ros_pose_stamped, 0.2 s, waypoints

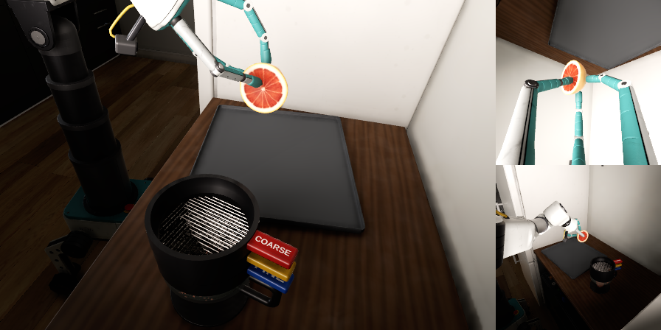R 530 -336 253, 71 25 -66, -8 96 28, 29, tips 0 -18 199, 20 12 200, -18 12 200. Base. Camera 541 -793 440, -2 77 -63, 100 7 5
pose: {position: {x: 0.5304, y: -0.3359, z: 0.2528}, orientation: {x: 0.019, y: 0.911, z: 0.143, w: 0.386}}
gripper: {position: 0.0291}
thumb: {thumb_x: 0.0000, thumb_y: -0.0183, thumb_z: 0.1995}
index: {index_x: 0.0202, index_y: 0.0120, index_z: 0.1999}
middle: {middle_x: -0.0176, middle_y: 0.0116, middle_z: 0.1996}
base: {forward: 0.0000, left: 0.0000, turn_left: 0.000}

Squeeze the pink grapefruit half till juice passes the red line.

pose: {position: {x: 0.5232, y: -0.3726, z: 0.2549}, orientation: {x: 0.168, y: 0.902, z: 0.189, w: 0.350}}
gripper: {position: 0.0144}
thumb: {thumb_x: 0.0000, thumb_y: -0.0047, thumb_z: 0.1953}
index: {index_x: 0.0033, index_y: 0.0018, index_z: 0.1943}
middle: {middle_x: -0.0008, middle_y: 0.0007, middle_z: 0.1935}
base: {forward: 0.0000, left: -0.0002, turn_left: 0.000}
